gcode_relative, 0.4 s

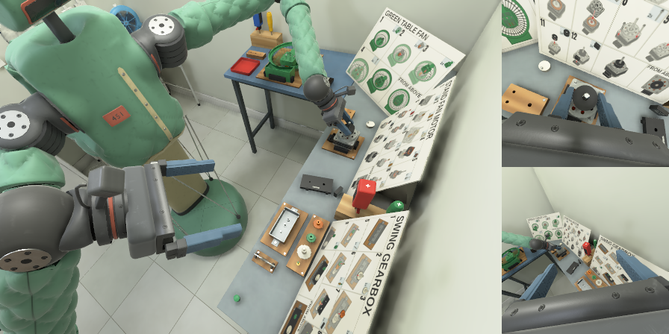R 695 -61 524, 38 79 -48, 90 -43 0, 110. L 642 522 105, 57 21 -79, 33 -94 -1, 42. Camera 880 -112 824, -49 32 -81, 73 65 -18

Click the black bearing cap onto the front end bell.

T1 G91 G1 X0.0 Y-0.1 Z0.0
T2 G91 G1 X-0.4 Y0.7 Z-11.5 A0.0 B0.0 C0.0 S33.3
